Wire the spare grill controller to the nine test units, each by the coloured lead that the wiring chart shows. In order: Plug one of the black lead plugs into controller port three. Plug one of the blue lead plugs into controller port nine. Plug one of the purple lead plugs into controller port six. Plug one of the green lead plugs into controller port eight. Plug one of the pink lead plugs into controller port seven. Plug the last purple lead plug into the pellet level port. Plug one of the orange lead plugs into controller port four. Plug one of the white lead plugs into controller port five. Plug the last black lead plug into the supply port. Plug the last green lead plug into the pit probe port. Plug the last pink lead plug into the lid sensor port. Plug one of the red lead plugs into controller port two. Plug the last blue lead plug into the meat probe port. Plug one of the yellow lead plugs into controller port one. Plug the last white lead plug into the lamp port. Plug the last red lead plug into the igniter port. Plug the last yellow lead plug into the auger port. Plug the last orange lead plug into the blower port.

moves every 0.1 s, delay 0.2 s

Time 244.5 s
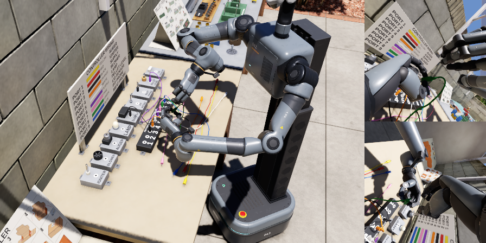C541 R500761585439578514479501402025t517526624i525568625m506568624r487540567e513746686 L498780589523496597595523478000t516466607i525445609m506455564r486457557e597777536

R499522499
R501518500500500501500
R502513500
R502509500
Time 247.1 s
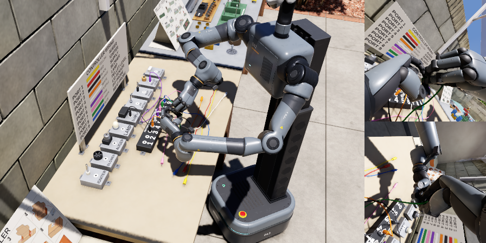C541 R500776585437576515478501402007t517531624i524555626m506555625r487540567e516752687 L498780589523496597595523478000t517467607i525445609m506455564r486457557e597777536

Rt501516496i499491496m500493496r500500497
Rt502521493i499489495m500491495
Rm500491496r500500497
R500500501t502521494i499490496m500491496r500500497
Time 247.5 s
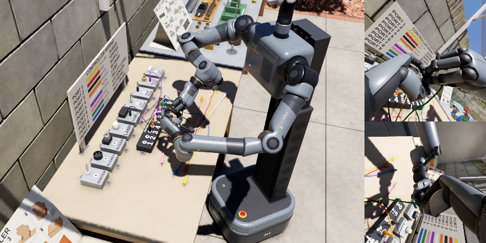C541 R500776584437576515478501402004t517532624i524551625m506553624r487540565e516752687 L497780589523496597595523478000t517467607i525445609m506455564r486457557e597777536

Rr500500497
Rt502521493i499489496m500490495r500500497
hold
Rt502522493m500489495r500501497
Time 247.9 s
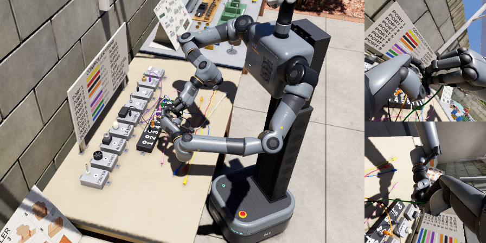C541 R500776584437576515478501402003t517533624i524550625m506553625r487540561e516752687 L497780589523496597595523478000t517467608i525445609m506455564r486457557e597777536

hold
hold
Ri499488495r500501499
hold
hold
